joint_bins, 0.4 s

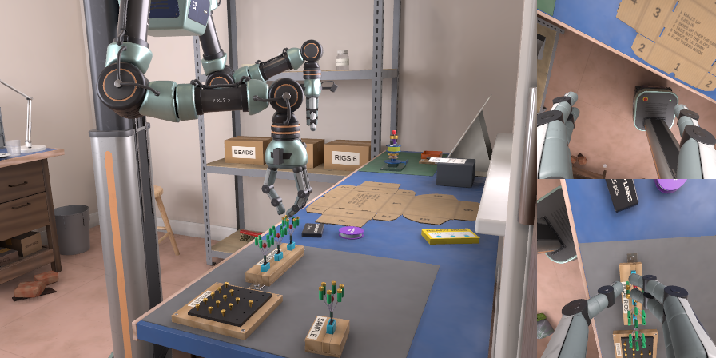R joints -12 19 106 18 -93 28, 350 -321 104, -1 0 -100, 92 -39 -1, 8, tips 0 -13 146, 12 11 146, -12 12 146. L joints 3 18 110 19 -111 96, 420 313 209, 0 0 -100, 0 -100 0, 126, tips 0 75 145, 12 -74 147, -12 -74 147. Torso joints 830. Base. Camera 383 -1301 389, -7 97 -22, 100 6 -3

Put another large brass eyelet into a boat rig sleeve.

115 168 136 165 138 156 15 128 128 128 128 128 128 128 128 128 128 128 128 128 128 128 255 128 128 128 128 128 128 128 128 128 128 128 128 128
